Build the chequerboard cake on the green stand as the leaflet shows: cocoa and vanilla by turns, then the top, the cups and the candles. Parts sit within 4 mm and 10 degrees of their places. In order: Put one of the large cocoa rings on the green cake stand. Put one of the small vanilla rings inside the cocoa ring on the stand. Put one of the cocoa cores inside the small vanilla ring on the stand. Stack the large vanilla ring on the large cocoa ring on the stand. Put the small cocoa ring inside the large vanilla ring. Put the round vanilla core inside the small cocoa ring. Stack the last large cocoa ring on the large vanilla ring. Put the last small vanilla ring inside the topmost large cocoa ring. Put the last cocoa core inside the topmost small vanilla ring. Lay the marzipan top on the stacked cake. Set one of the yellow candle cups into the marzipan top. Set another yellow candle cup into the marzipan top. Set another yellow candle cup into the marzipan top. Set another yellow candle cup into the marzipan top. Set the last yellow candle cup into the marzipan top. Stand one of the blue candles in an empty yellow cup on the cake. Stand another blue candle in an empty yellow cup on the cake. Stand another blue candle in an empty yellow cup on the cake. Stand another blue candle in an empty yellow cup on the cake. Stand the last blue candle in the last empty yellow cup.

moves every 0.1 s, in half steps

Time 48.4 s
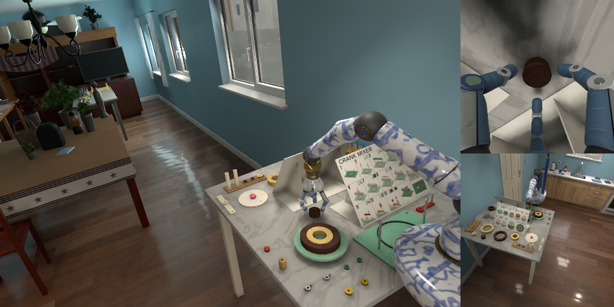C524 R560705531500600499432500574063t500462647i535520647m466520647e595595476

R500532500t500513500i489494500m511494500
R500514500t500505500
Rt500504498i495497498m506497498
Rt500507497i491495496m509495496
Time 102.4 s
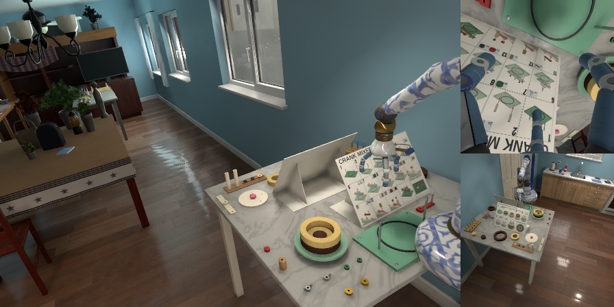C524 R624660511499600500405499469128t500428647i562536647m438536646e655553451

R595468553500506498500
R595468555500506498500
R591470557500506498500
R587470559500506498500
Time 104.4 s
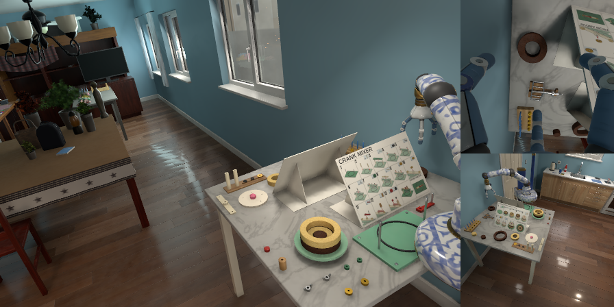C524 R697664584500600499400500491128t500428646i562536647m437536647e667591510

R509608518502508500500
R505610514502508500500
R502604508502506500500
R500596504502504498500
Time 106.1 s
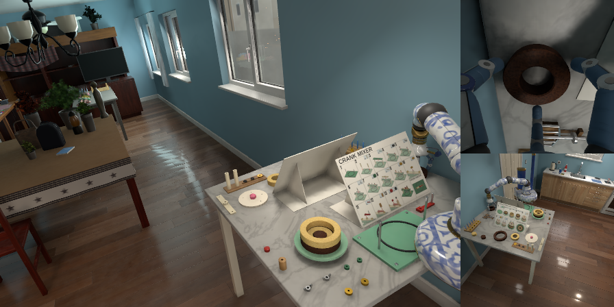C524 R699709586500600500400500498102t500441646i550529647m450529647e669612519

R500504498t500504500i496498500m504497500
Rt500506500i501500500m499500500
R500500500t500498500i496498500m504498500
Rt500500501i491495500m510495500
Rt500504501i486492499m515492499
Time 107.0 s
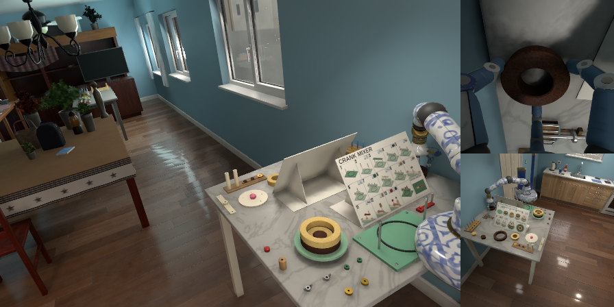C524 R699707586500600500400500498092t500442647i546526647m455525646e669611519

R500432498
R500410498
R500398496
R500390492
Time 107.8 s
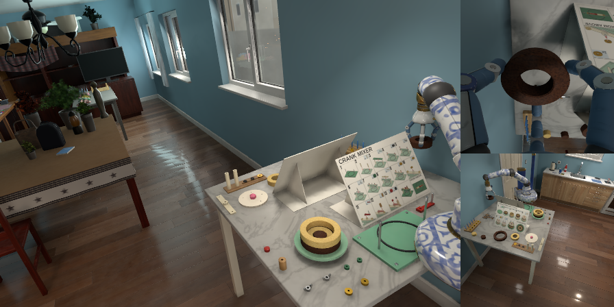C524 R698663582500600501400500498090t500443647i545525646m456524646e667589509

R496404456
R493422438
R492464422m509496500
R489506412
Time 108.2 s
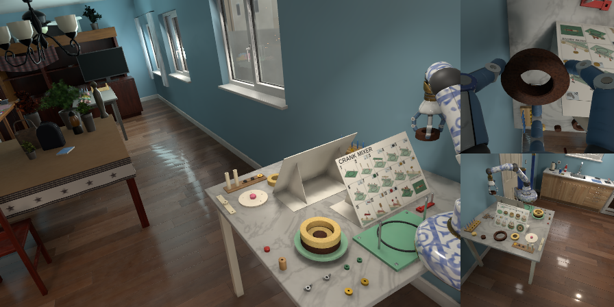C524 R697652567500600501400500498089t500443647i545525646m456524647e663575497

R477534409t500505500
R463544408m508496499
R447542413i491495500
R436536419e471466441
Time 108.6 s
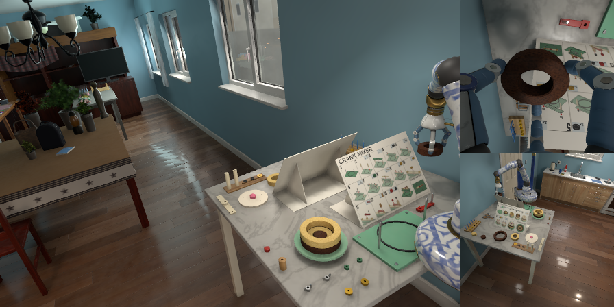C524 R688661548499600501400500498089t500443647i545524647m457524647e659564482

R424530426
R414524432
R411520439
R407516443
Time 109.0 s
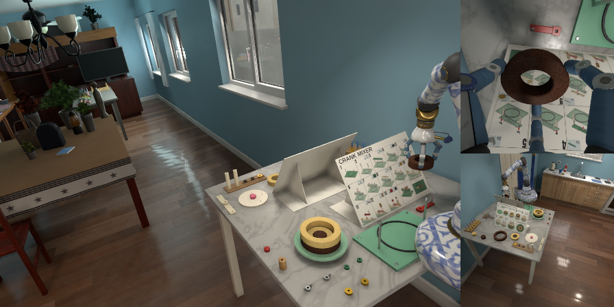C524 R670666533500600501400500498089t500443647i544524647m457523647e654558469

R401512447
R399510451498500500500
R399510453
R399508455
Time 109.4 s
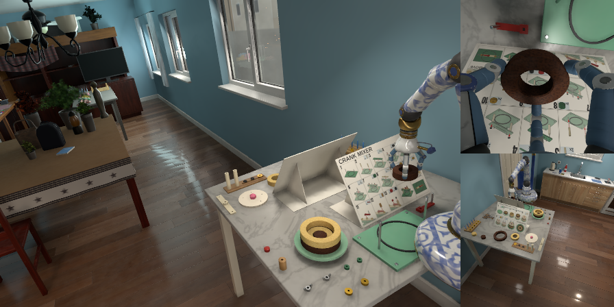C524 R649669522501600501400501498088t500443647i544524647m457523647e653555459

R397508453i492495499
R397508455498500502500
R397508455
R397508455
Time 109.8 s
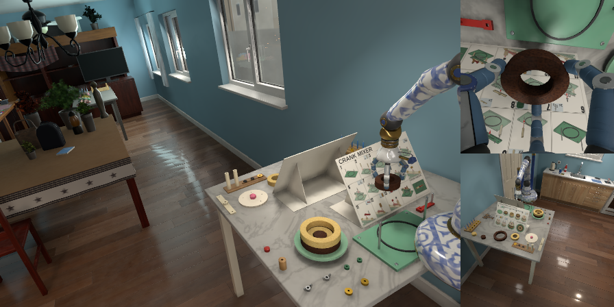C524 R627671511501600501400501498088t500443647i545524647m457523646e650554455

R395508456
R396508458
R398508457
R398508457
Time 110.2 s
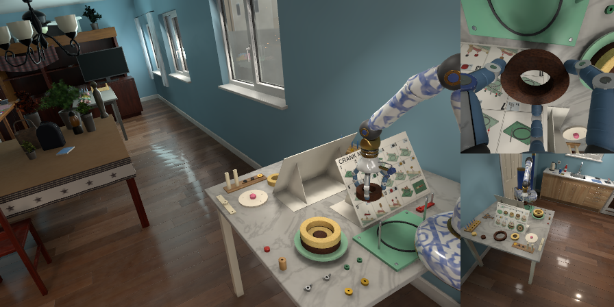C524 R604673501501600501400501498088t500443647i545524647m457523646e642556453

R396508458
R394508458
R396508460498500502500
R398510459
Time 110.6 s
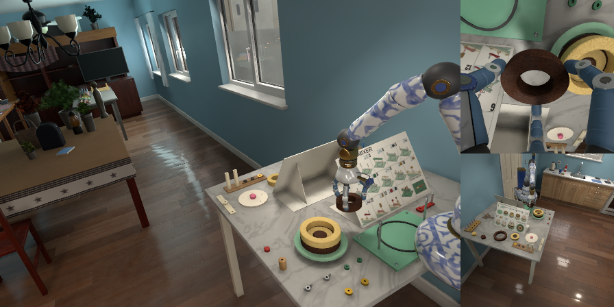C524 R582674492501600500400501498088t500443647i545524647m457523646e631559452

R398514459e437530487
R398518459i492495499
R404524463m507496499
R416530468
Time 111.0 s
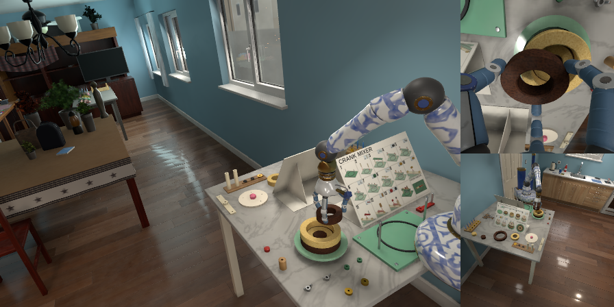C524 R561679483501600500400501498088t500443647i545524647m457523646e617567449

R441534479
R465532490m507497500
R486520499
R496506500
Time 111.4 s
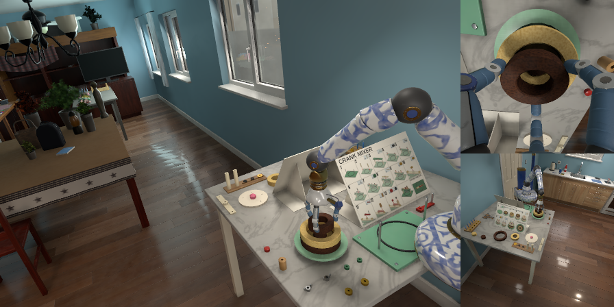C524 R554685480501600500400501498088t500443647i545523647m457523647e610572449

hold
hold
R496502504
R490508507
R492516504
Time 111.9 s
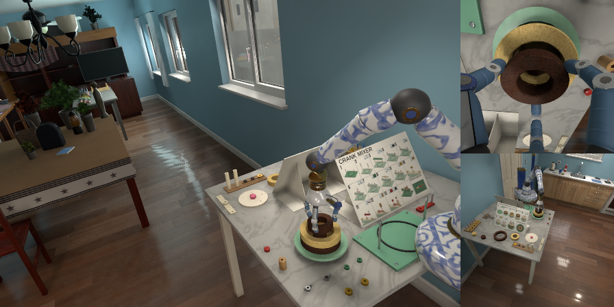C524 R553686481500600500400500498088t500443647i545523647m457523647e609573449

R498520500
R502520500
R500518500
R500514500
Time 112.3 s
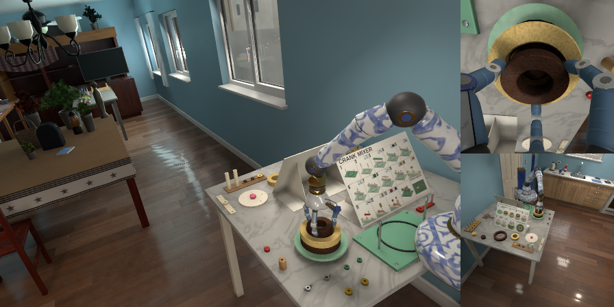C524 R553690481500600500400500498088t500443647i545523647m457523647e607575450

R500508500
R500504500
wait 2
Rt500502500i496497500m504499500
Rt500499500i500500501m500499500
R500498500i501501500m499500500
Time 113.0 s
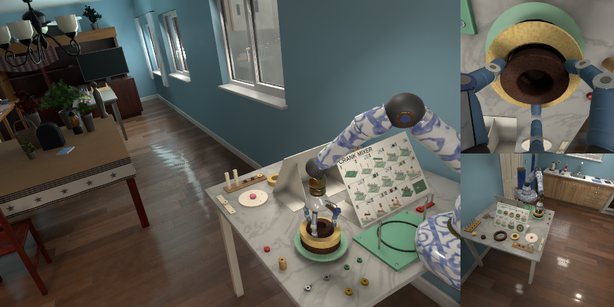C524 R553691481500600500400500498089t500443647i545524647m456523647e606576450

Rt500499500i501501500m498501500
Rt500498500i502501500m498502500
Rt500497500i502501500m498502500
Rt500492500i508506500m490507500
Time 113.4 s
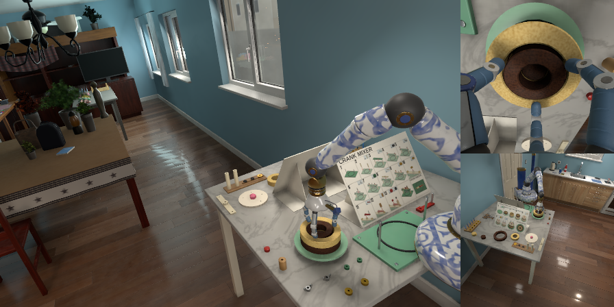C524 R553691481500600500400500498094t500440647i547525647m454524647e606576450

Ri509507500m490507500
Rt500497500m492506500
Ri503503499
hold
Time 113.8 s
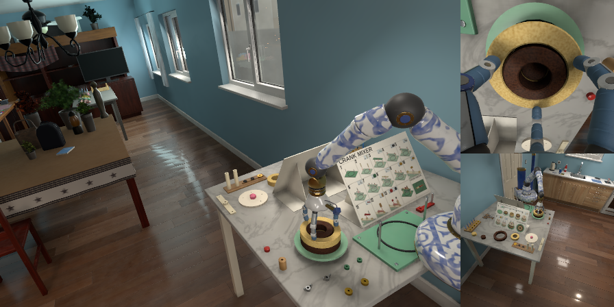C524 R553691481500600500400500498112t500435647i555532647m445531647e606576450

hold
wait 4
R500488500
R502470498
R501462480500496500500
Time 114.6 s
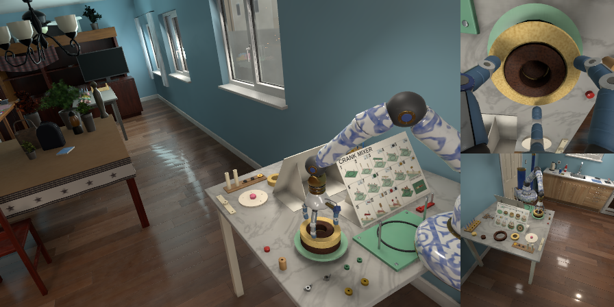C524 R553688481500600500400500498112t500435647i556532646m444531647e608574450

R499462450500492500500
R498468420500492500500
R501476402500490498500
R500482392500488498500
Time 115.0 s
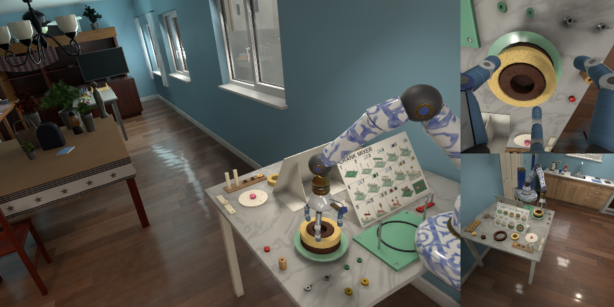C524 R553681465500600500400500491113t500435647i556532646m444531647e613569442

R498484390498488500500
R500482390498488500500
R500482392498488498500
R500484390500488498500
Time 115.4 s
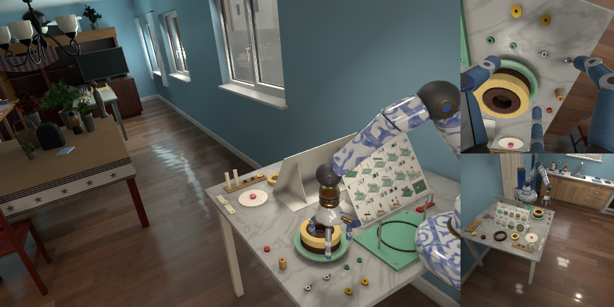C524 R554677441500600500402500482113t500435647i556532646m444531647e618566433

R500484390500488500500e514496455
R498484394498488500500e512498457
R499484400498490500500
R500486418498492500500
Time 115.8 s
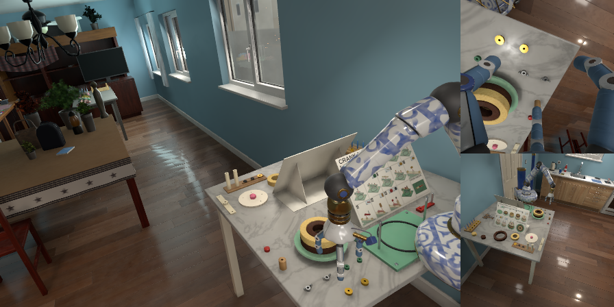C524 R554674418500600500403500474113t500435647i556532646m444531647e620565424

R501490438498494500500
R500494462500496500500
hold
hold
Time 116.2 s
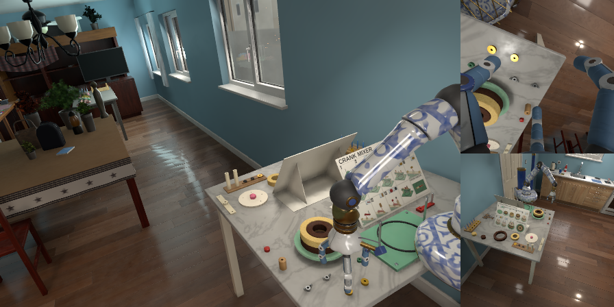C524 R554673409500600501404500471113t500435647i556532646m444531647e621565421

hold
R500500500
hold
B500501499
B500502497
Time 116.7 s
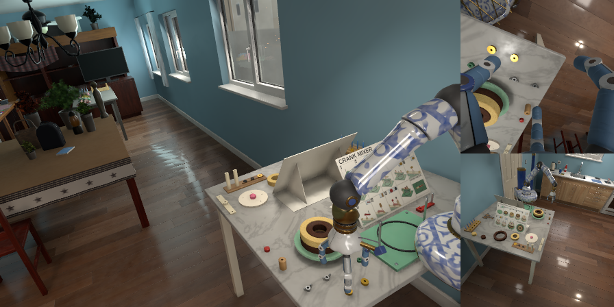C524 R554673409500600500404500471113t500435647i556532646m444531647e621565421

B500504495
B499507493
B499509491
B500510488
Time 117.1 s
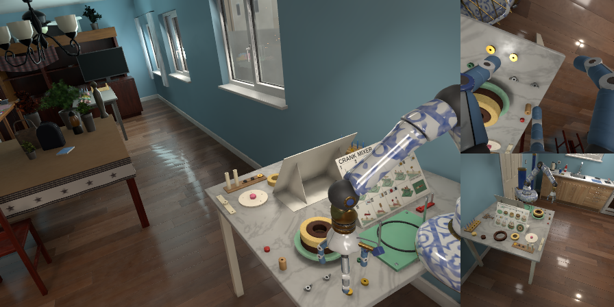C524 R553673409500600500404500473113t500435647i556532646m444531647e620565419

B500512486
B499514484
B499516483
B499519480
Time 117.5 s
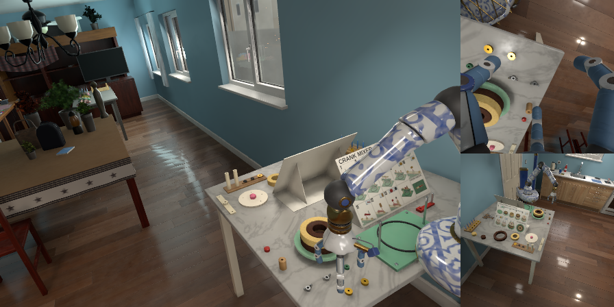C524 R550673409500600500403500478113t500435647i556532646m444531647e618565416

B499520478
B499521476
B499523474
B498525473
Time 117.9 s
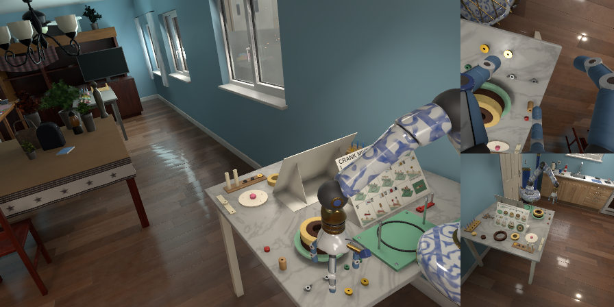C524 R546673410500600500401500485113t500435647i556532646m444531647e614565412

B498527471
B499529468
B499530466
B499532465
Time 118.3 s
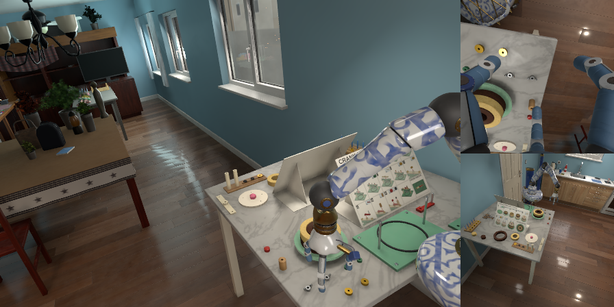C524 R540673411500600500400500494113t500435647i556532646m444531647e608565406

B499533464
B499535462
B498536460
B498538458
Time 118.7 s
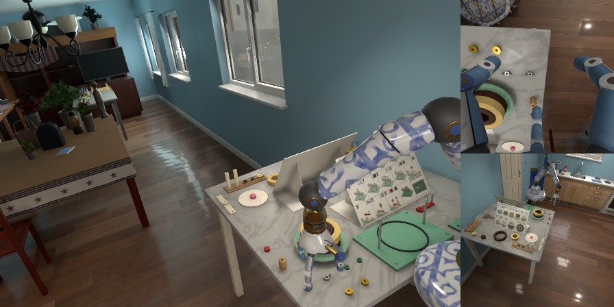C524 R534673413500600500400500506113t500435647i556532646m444531647e601565400

B499539457
B499540456
B499541454
B499543453
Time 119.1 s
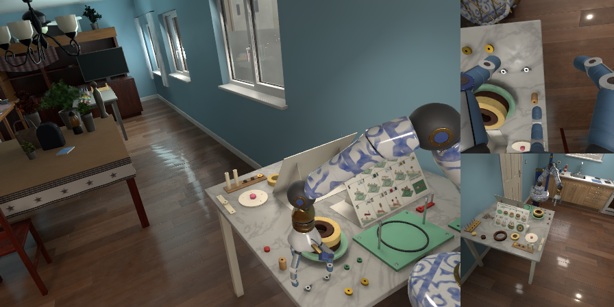C524 R527673416500600500402500519113t500435647i556532646m444531647e592565395

B499544452
B498544451
B498545450
B499547448
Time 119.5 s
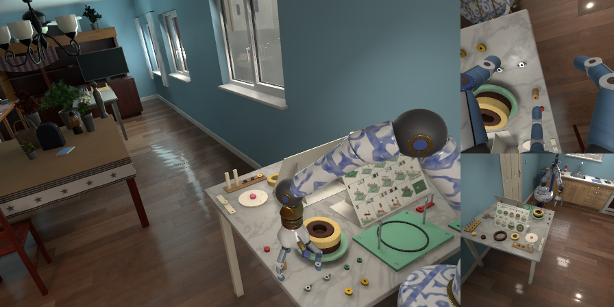C524 R520673420500600500406500534113t500435647i556532646m444531647e580565390

B499547448
B499549447
B499549446
B499549445
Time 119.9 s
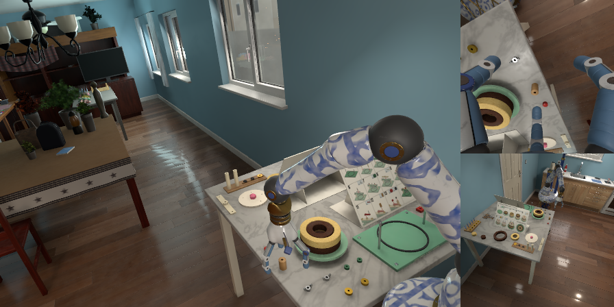C524 R512673426500600500412500548113t500435647i556532646m444531647e567565386

B499550445
B499551444
B499551444
B499552443
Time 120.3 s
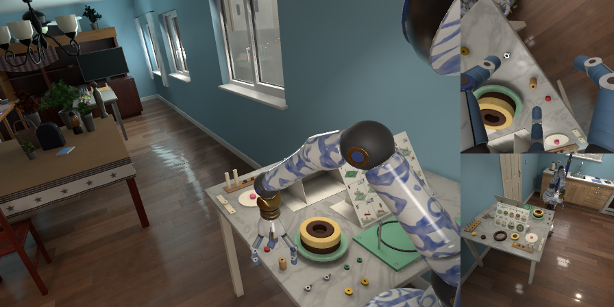C524 R506673434500600500422500562113t500435647i556532646m444531647e553565385

B499552443
B499552443
B499552442
B499552442
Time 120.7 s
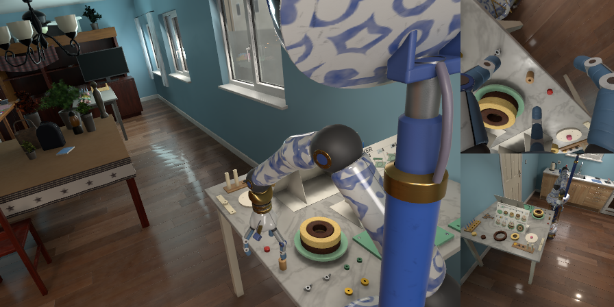C524 R501673442500600500434500575113t500435647i556532646m444531647e539565386

B499552442
B499553442
B499553443
B499552443
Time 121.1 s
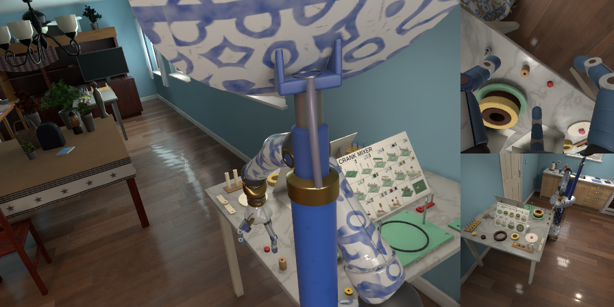C524 R497673452500600500448500586113t500435647i556532646m444531647e525565390

B499551443
B499550444
B499551444
B498551444
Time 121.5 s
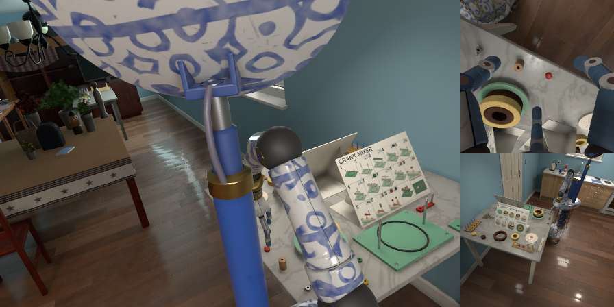C524 R496673462500600500464500593113t500435647i556532646m444531647e512565396

B498550445
B499549445
B499548446
B499547448
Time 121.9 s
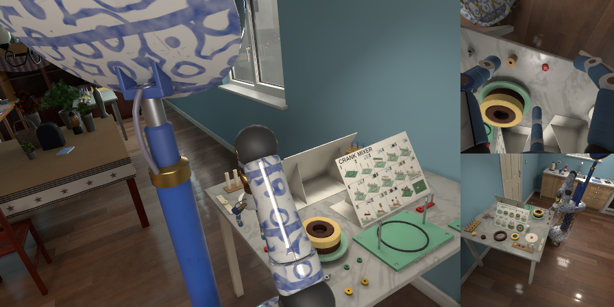C524 R496673471500600500480500598113t500435647i556532646m444531647e501565404

B499547449
B499547449
B499545451
B499544451
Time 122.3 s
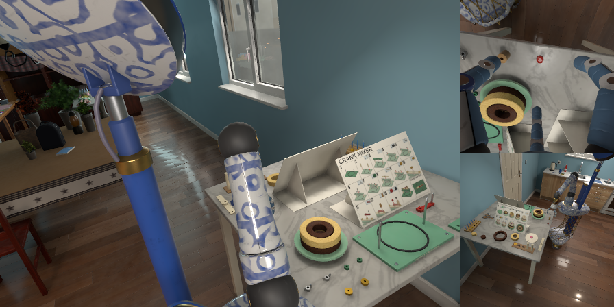C524 R497673480500600500495500600113t500435647i556532646m444531647e492565413

B498543452
B498541455
B499540456
B499539457
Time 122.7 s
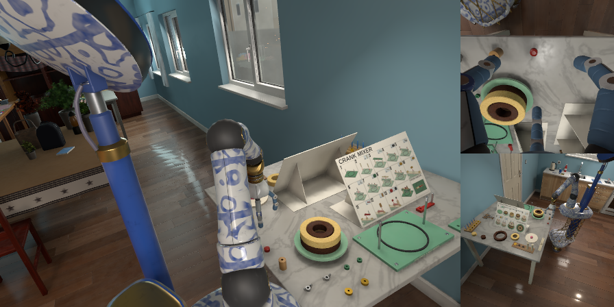C524 R499673488500600500509500600113t500435647i556532646m444531647e485565422

B499538458
B499537459
B499535461
B498534463
